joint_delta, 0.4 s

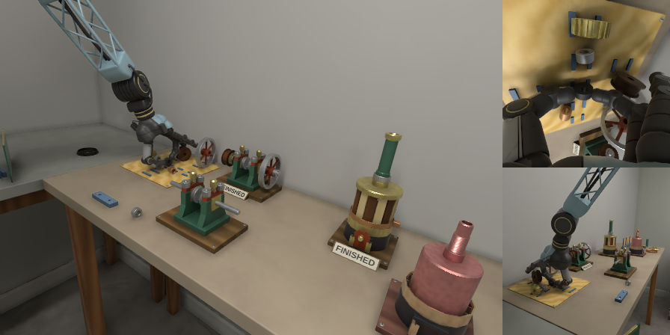R joints -36 54 -27 95 6 20 27, 831 155 885, 34 -21 -92, 92 -13 37, 24, tips 0 -29 158, 30 109 169, 0 18 161, -30 111 168. Torso joints 567. Base. Camera 68 -464 1253, 87 35 -36, 40 -91 9

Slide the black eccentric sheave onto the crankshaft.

R516473518509474516451485t500512495i500490506m500482490r500493504 B500500500
